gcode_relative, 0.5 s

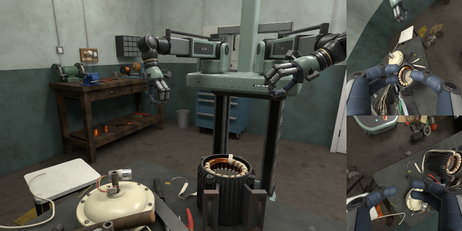R 621 -152 268, 13 30 -95, 32 89 32, 23, tips 0 -21 129, 12 19 130, -12 19 130. L 590 236 352, 37 -76 -53, -76 8 -65, 20, tips 0 20 129, 12 -17 131, -12 -17 131. Camera 1307 350 455, -81 -52 -26, -53 85 -1

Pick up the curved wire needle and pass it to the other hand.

T1 G91 G1 X15.2 Y37.5 Z-43.7 A-8.3 B-2.1 C29.5 S21.7
T1 M100 (thumb) 0.0 0.3 0.5
T1 M100 (index) 0.0 0.5 0.9
T1 M100 (middle) 0.0 0.5 0.9
T2 G91 G1 X4.5 Y-23.2 Z-24.4 A2.7 B-17.8 C-15.1 S17.3
T2 M100 (thumb) 0.0 -1.6 0.2
T2 M100 (index) 0.0 0.3 0.1
T2 M100 (middle) 0.0 0.3 0.1
